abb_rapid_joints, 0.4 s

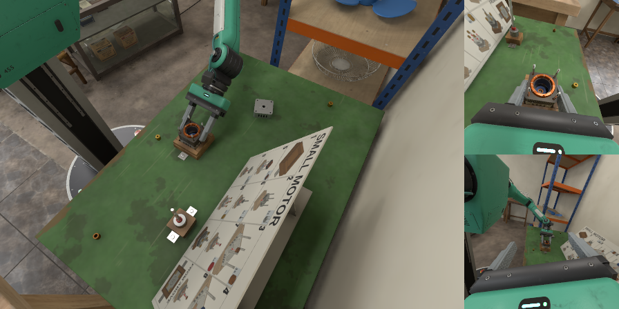R joints -26 49 44 133 -37 75 -82, 323 -309 329, 14 99 -7, 90 -10 42, 110. L joints 59 55 -87 110 -65 36 -62, 488 100 55, -1 -82 -57, -100 0 1, 58. Torso joints 637. Base. Camera 795 -177 617, -27 42 -87, 84 54 0
T_ROB_R: MoveAbsJ [-26.2,48.7,43.8,132.5,-36.9,75.2,-81.8], vmax, fine, tool0;
T_ROB_R: g_MoveTo 110.0;
T_ROB_L: MoveAbsJ [59.4,54.7,-86.8,110.3,-65.5,35.6,-62.2], vmax, fine, tool0;
T_ROB_L: g_MoveTo 57.9;
Set_torso [636.9];
Set_base [0.0,0.0,0.0];

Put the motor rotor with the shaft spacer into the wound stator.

T_ROB_L: MoveAbsJ [59.4,54.7,-87.0,110.4,-66.0,35.2,-62.1], vmax, fine, tool0;
T_ROB_L: g_MoveTo 69.9;
Set_base [-0.2,0.0,0.0];
